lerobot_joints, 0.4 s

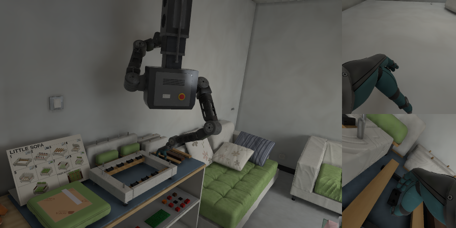R joints -40 10 -30 103 -14 -27 1, 168 -38 36, -1 0 -100, 82 57 -1, 55, tips 15 12 125, 23 82 125, 6 81 125, -10 41 66. L joints 133 -8 -84 68 57 -89 19, 529 -138 912, 67 51 -54, -71 65 -27, 96, tips 15 12 123, 21 -106 124, 4 -106 125, -13 -107 122. Torso joints 585. Base. Camera -1442 463 864, 92 -31 -25, -30 -95 9
{"right_j1.pos": -40.3, "right_j2.pos": 10.2, "right_j3.pos": -30.1, "right_j4.pos": 102.7, "right_j5.pos": -14.1, "right_j6.pos": -26.9, "right_j7.pos": 1.3, "right_grip.pos": 57, "right_thumb_x.pos": 15.5, "right_thumb_y.pos": 11.6, "right_thumb_z.pos": 124.6, "right_index_x.pos": 23.3, "right_index_y.pos": 81.8, "right_index_z.pos": 125.3, "right_middle_x.pos": 5.8, "right_middle_y.pos": 81.5, "right_middle_z.pos": 125.0, "right_ring_x.pos": -10.0, "right_ring_y.pos": 40.6, "right_ring_z.pos": 65.7, "left_j1.pos": 133.3, "left_j2.pos": -8.4, "left_j3.pos": -83.7, "left_j4.pos": 67.6, "left_j5.pos": 57.4, "left_j6.pos": -88.8, "left_j7.pos": 19.5, "left_grip.pos": 100, "left_thumb_x.pos": 15.1, "left_thumb_y.pos": 12.0, "left_thumb_z.pos": 123.1, "left_index_x.pos": 21.1, "left_index_y.pos": -105.7, "left_index_z.pos": 124.2, "left_middle_x.pos": 4.0, "left_middle_y.pos": -106.2, "left_middle_z.pos": 125.3, "left_ring_x.pos": -12.5, "left_ring_y.pos": -106.9, "left_ring_z.pos": 121.5, "t1.pos": 584.6, "forward.pos": 0.0, "left.pos": 0.0, "turn_left.pos": 0.0}

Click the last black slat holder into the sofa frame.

{"right_j1.pos": -39.6, "right_j2.pos": 9.9, "right_j3.pos": -30.0, "right_j4.pos": 100.9, "right_j5.pos": -14.0, "right_j6.pos": -25.8, "right_j7.pos": 1.4, "right_grip.pos": 58, "right_thumb_x.pos": 15.5, "right_thumb_y.pos": 10.9, "right_thumb_z.pos": 123.8, "right_index_x.pos": 23.2, "right_index_y.pos": 81.1, "right_index_z.pos": 125.3, "right_middle_x.pos": 5.8, "right_middle_y.pos": 81.6, "right_middle_z.pos": 125.0, "right_ring_x.pos": -10.0, "right_ring_y.pos": 40.7, "right_ring_z.pos": 65.2, "left_j1.pos": 133.3, "left_j2.pos": -8.4, "left_j3.pos": -83.7, "left_j4.pos": 67.7, "left_j5.pos": 57.4, "left_j6.pos": -88.8, "left_j7.pos": 19.5, "left_grip.pos": 100, "left_thumb_x.pos": 15.0, "left_thumb_y.pos": 12.0, "left_thumb_z.pos": 123.1, "left_index_x.pos": 21.1, "left_index_y.pos": -105.7, "left_index_z.pos": 124.2, "left_middle_x.pos": 4.0, "left_middle_y.pos": -106.2, "left_middle_z.pos": 125.3, "left_ring_x.pos": -12.6, "left_ring_y.pos": -106.9, "left_ring_z.pos": 121.5, "t1.pos": 584.6, "forward.pos": 0.0, "left.pos": -0.1, "turn_left.pos": 0.0}
